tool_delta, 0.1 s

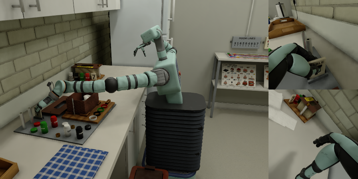R 49 447 1925, 0 100 0, -98 0 19, 81, tips 13 -10 103, 18 89 104, 3 90 105. L -573 579 1094, -61 77 18, 28 0 96, 0, tips 12 -33 104, 20 -44 106, 5 -45 105. Base. Camera 640, 0 38 93, 100 1 0

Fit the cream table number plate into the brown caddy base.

R500500500500500500500t500500500 L505500494500500500500t507461473i494522488m498520487 B500500500
